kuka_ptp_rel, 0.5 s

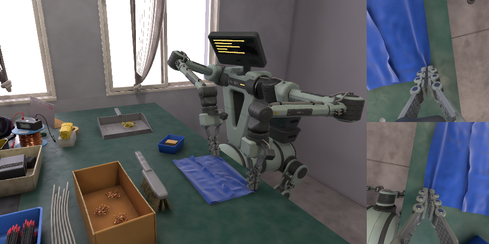R joints 110 -11 -106 88 110 -54 5, 407 274 781, 1 32 -95, 100 -4 -1, 2. L joints 69 93 -66 102 92 -93 -82, 417 528 779, 0 0 -100, -100 2 0, 2. Torso joints 239. Camera 928 1109 1244, -39 -86 -32, -91 41 0

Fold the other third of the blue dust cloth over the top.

R: PTP_REL {A1 0.57, A2 0.74, A3 2.86, A4 -2.16, A5 2.23, A6 -4.01, A7 -2.98}
R: GRIP(4.2)
L: PTP_REL {A1 1.71, A2 -2.71, A3 2.76, A4 -2.30, A5 -0.29, A6 -6.08, A7 0.25}
L: GRIP(4.8)
